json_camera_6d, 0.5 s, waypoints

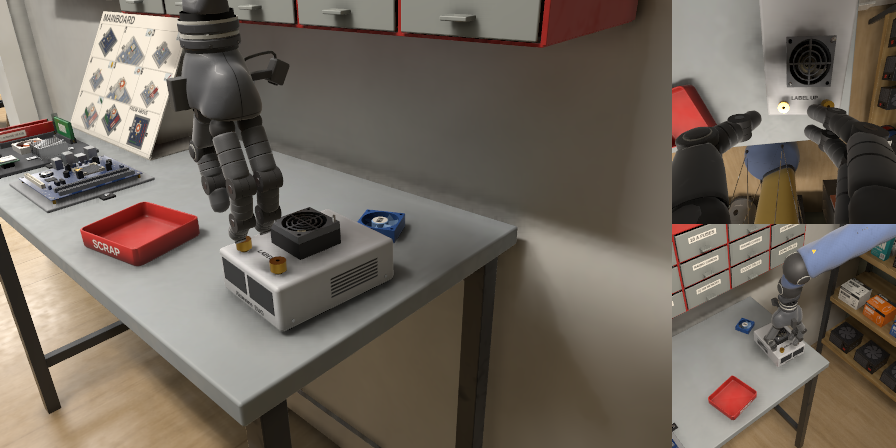R -116 -19 655, 5 89 44, 56 34 -76, 59, tips 0 -42 177, 15 40 178, -15 40 178. Base. Camera 1140, -5 -90 -43
{"arm": {"position": [-0.116, -0.019, 0.655], "rotation": [0.829, -0.284, 0.482, 0.557, 0.345, -0.755], "gripper": 0.059, "thumb": [0.000, -0.042, 0.177], "index": [0.015, 0.040, 0.178], "middle": [-0.015, 0.040, 0.178]}, "base": [0.000, 0.000, 0.000]}

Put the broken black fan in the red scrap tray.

{"arm": {"position": [-0.093, -0.037, 0.652], "rotation": [0.949, 0.097, -0.300, -0.311, 0.435, -0.845], "gripper": 0.079, "thumb": [0.000, -0.052, 0.177], "index": [0.015, 0.050, 0.178], "middle": [-0.015, 0.050, 0.178]}, "base": [0.000, 0.000, 0.000]}
